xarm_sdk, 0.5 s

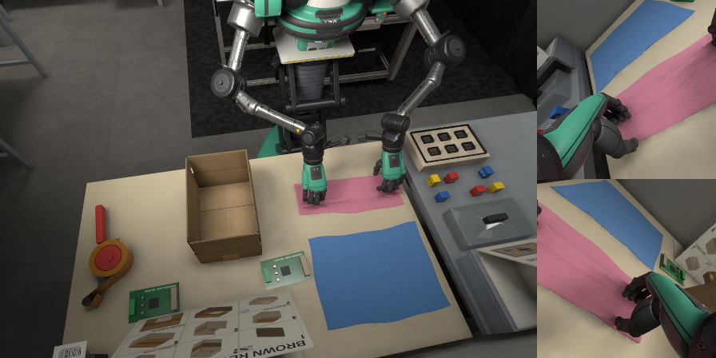R 534 -114 820, -13 0 -99, 99 -1 -13, 39, tips 15 20 125, 21 74 125, 4 74 125, -12 75 122, -27 77 109. L 531 113 821, -14 1 -99, -99 0 14, 40, tips 14 -19 124, 21 -73 126, 4 -74 125, -12 -75 122, -27 -76 109. Base. Camera 983 -354 1711, -50 9 -86, 17 99 0
right.set_servo_cartesian([533.6, -113.5, 820.2, -172.4, 0.1, 89.7])
right.set_gripper_position(347)
right.move_thumb(14.6, 19.7, 124.5)
right.move_index(21.3, 73.6, 125.3)
right.move_middle(4.0, 74.2, 125.0)
right.move_ring(-12.4, 74.8, 121.9)
right.move_little(-27.4, 76.7, 109.5)
left.set_servo_cartesian([531.3, 112.8, 820.8, 172.0, 0.6, -89.9])
left.set_gripper_position(350)
left.move_thumb(14.5, -19.3, 124.4)
left.move_index(20.9, -73.5, 125.8)
left.move_middle(4.2, -74.1, 125.2)
left.move_ring(-12.2, -74.7, 121.7)
left.move_little(-27.0, -76.2, 109.2)
base.move(0.0, 0.0, 0.0)

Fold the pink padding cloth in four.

right.set_servo_cartesian([540.3, -114.1, 819.5, -172.3, 0.1, 89.7])
right.set_gripper_position(354)
right.move_thumb(15.0, 20.3, 124.5)
right.move_index(20.3, 74.6, 125.3)
right.move_middle(4.0, 73.7, 125.2)
right.move_ring(-12.4, 74.2, 121.6)
right.move_little(-27.4, 76.3, 109.5)
left.set_servo_cartesian([537.8, 113.5, 819.2, 171.7, 0.8, -89.9])
left.set_gripper_position(359)
left.move_thumb(14.7, -19.7, 124.4)
left.move_index(21.0, -74.7, 125.7)
left.move_middle(4.2, -73.8, 125.3)
left.move_ring(-12.2, -74.5, 121.7)
left.move_little(-27.1, -76.1, 109.2)
